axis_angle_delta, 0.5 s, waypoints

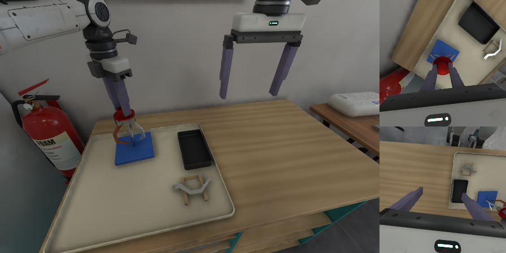R 508 -208 286, 0 0 -100, 0 100 0, 128. L 611 157 193, 0 0 -100, -67 -74 0, 35. Base. Camera 155 -10 471, 77 -9 -63, -12 -99 0

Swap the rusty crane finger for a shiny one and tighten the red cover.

right position: 0.0 0.0 0.0
left gripper: 5.0
base: 0.0 0.0 0.0
